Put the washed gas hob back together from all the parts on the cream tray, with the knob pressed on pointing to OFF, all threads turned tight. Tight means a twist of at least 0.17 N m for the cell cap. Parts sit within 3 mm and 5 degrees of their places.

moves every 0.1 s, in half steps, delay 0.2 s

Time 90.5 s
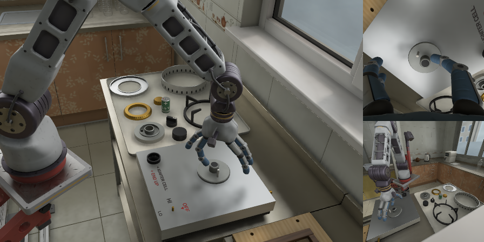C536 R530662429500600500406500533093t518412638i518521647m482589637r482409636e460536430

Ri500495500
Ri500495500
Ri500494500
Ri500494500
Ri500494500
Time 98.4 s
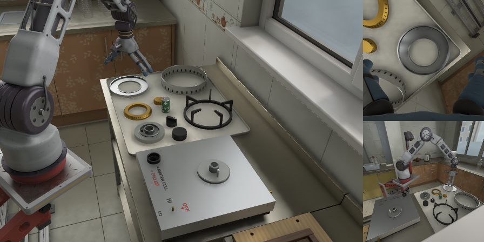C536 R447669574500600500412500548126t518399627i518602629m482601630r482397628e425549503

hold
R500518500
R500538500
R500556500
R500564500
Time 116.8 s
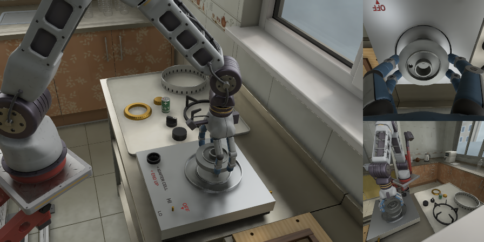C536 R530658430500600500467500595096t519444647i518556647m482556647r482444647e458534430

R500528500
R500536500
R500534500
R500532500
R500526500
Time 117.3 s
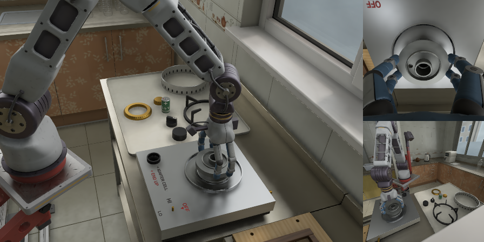C536 R530665430500600500467500594096t519444647i518556647m482556647r482444647e462537430

R500516500
hold
hold
Rt499523500i501463497m501463497r501538497
Rt500508501i500487501m500487501r500513501
Rt500499500i500501500m500500501r500499500
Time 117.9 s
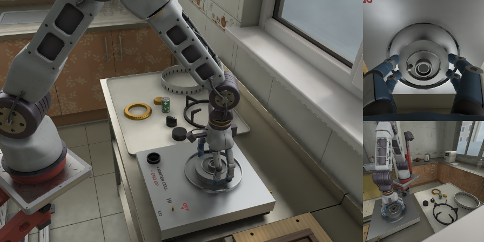C536 R530669430500600499467500594100t519442647i518558647m482558647r482442646e464538430

Rm500501500
Ri500501500
Rt500499500m500501500r500500501
Rt500497500i500502500m500502500r500498500
Rt500493500i500506500m500506500r500494500
Rt500491500i500510500m500509500r500491500
Rt500491500i500511500m500510500r500489500
Ri500506500m500506500r500494500
Rt499498500
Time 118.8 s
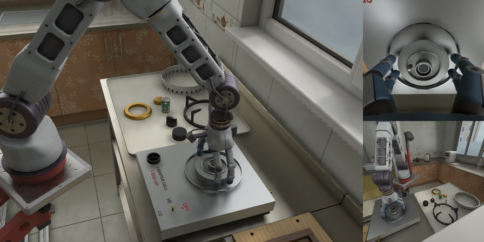C536 R530669430500600500467500594120t519432647i518568647m482568647r482432647e464538430

hold
hold
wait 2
R500474500t500505500i500496500m500496500r500503500
R498446504t500508500i500493500m500493500r500507500
R491436522502502499500t500511500i500490500m500490500r500510500
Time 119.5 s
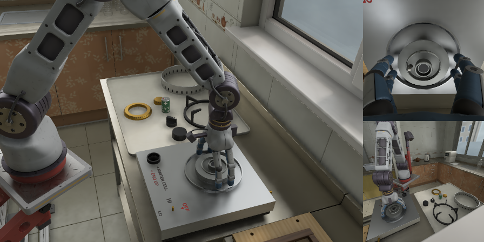C536 R530668430500600500467500594124t518430647i518570647m482570647r482430647e463538430

R484444545500506500500t500509500i500490500m500490500r500511500
R472456575500514500500t500507500i500489500m500489500r500511500
R461470598500522500500t500505500i500489500m500489500r500511500
R457484608500528500500t500505500i500488500m500489500r500511500
R457492611501530502500t500505500i500488500m500488500r500511500
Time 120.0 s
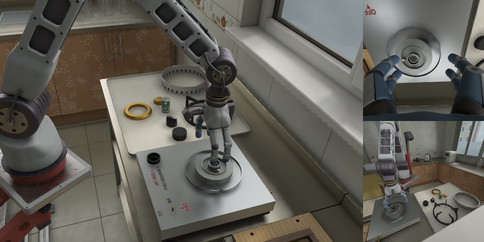C536 R525654442501600500474500597096t518444647i518556647m482555647r482445647e451530437

R456498614501534502500t500507500i500488500m500488500r500511500
R456502614500536500500t500508500i500488500m500488500r500512500
R457506611500538500500t500508500i500488500m500489500r500512500
R457508611501540502500t500508500i500495500m500495500r500506500
R457510611501542502500t500508500i500495500m500495500r500505500
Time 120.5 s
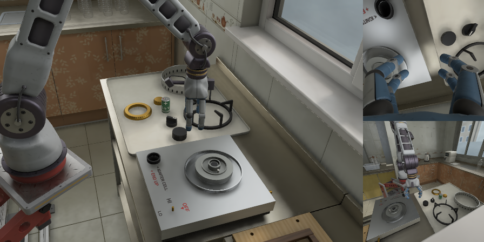C536 R512653472501600499504501600069t518454647i518538647m482538647r482461647e445528449

R457512611503542500500t500509500i500497500m500496500r500504500
R457514611502542499500t500501500i500498500m500498500r500502500
R457516611500540500500t500507498i500487497m500487497r500513497
R458518613501538502500t500502500i500499500m500499500r500501500
R457520611503538500500t500505500
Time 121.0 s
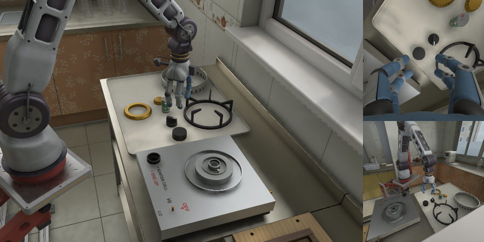C536 R500656503500600499542501591053t518463647i518532647m482532647r482468647e442531463

R457524611502536499500r500495501
R457526608500532500500
R460530606501528502500
R463534599503524500500
R472534575502516499500
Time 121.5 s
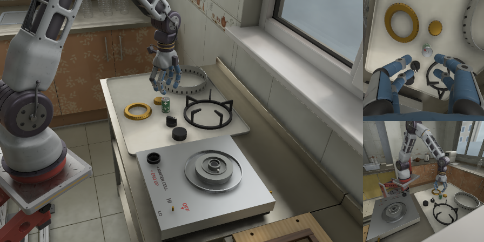C536 R488662532500600499569501573046t518469646i518531647m482530647r482469647e442538480

R481530545500508500500
R492518519501504502500
hold
R500498500
hold
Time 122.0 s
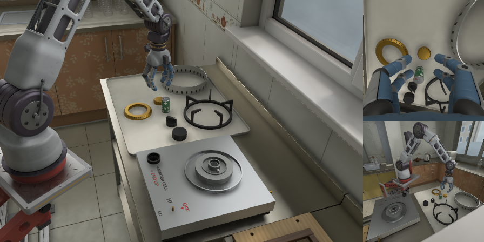C536 R482669547500600499576501565046t518469646i518531647m482531647r482469647e442544489

hold
R503524500
R503550500
R502570499
R500572500
R500564500
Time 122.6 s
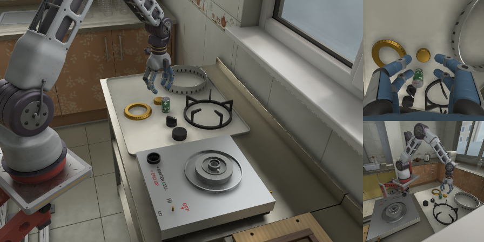C536 R482676547500600500576501565046t518469646i518531647m482531647r482469647e444548492

R500546500
R500524500
R500508500
hold
R499502498500500500500
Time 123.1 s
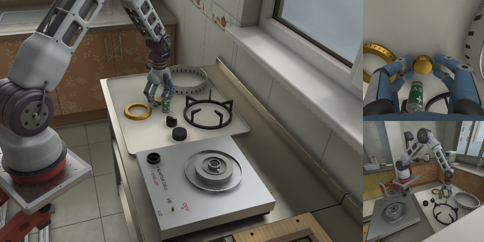C536 R482688547500600500576500565046t518469646i518530646m482530646r482469647e448553496

Rm500502500
hold
Ri500501500
hold
Rt500501500i500499500m500499500r500501500
R500502500t500505500i500495500m500496500r500505500
hold
Rt500505500m500496500
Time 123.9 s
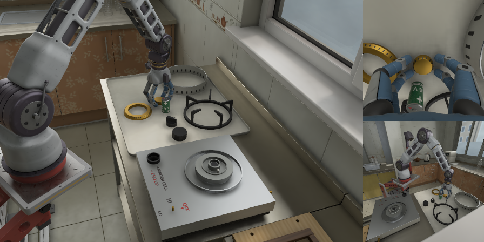C536 R482688547500600500576500565045t518469646i518531646m482531646r482469646e447553496

Rt500505500i500495500m500496500r500505500
Rt500505500m500496500
Rt500505500i500496500m500496500r500504500
Rt500505500i500496500m500496500r500504500
Rt500499500i500496500m500496500r500504500
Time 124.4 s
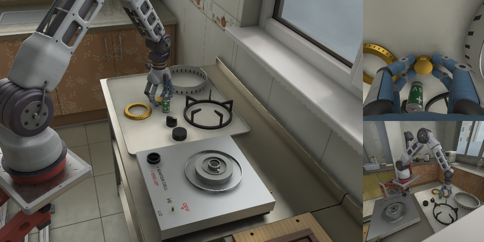C536 R482688547500600500576500565031t518477646i518524646m482526646r482476646e447553496

Rt500499500i500501500m500501500r500504500
Rt500504499i500496499m500497499r500503499
Rt500510497i500488496m500489496r500511496
Rt500515495i500481493m500481494r500518493
Rt500514495i500479493m500480493r500519493
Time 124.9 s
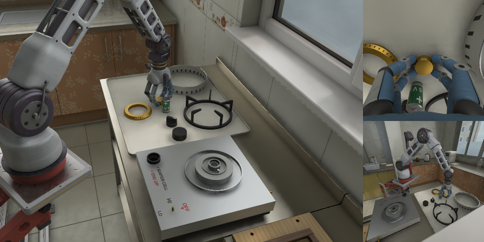C536 R482688547500600500576500565029t518479647i518524646m482524646r482478646e447553496

Rm500481494
hold
hold
R500476500
R500446500
R502416499
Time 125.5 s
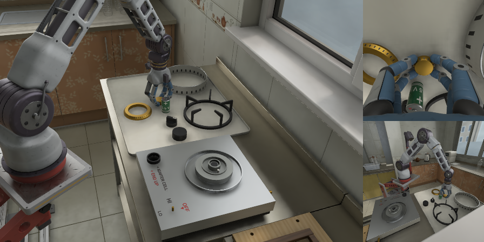C536 R482687547500600500576500565025t519481646i518522646m482522646r482480646e447553496

R504404492
R513414467500502500500
R525436438500504500500
R535452408500506500500
R542460390500506500500
